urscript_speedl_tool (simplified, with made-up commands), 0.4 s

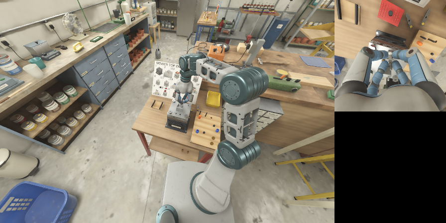R 101 548 517, 0 100 0, 69 0 -72, 21, tips 0 -20 157, 20 0 157, 0 20 157, -20 0 157. Base. Camera 747, 0 80 60, 100 0 0

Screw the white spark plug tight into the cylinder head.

speedl(in_tool([0.000, -0.001, -0.010, -0.01, 0.00, -1.76]), a=5)
rq_move(221)
set_thumb([0.000, 0.000, 0.000])
set_index([0.000, 0.000, 0.000])
set_middle([0.000, 0.000, 0.000])
set_ring([0.000, 0.000, 0.000])
set_base([0.000, 0.000, 0.000])
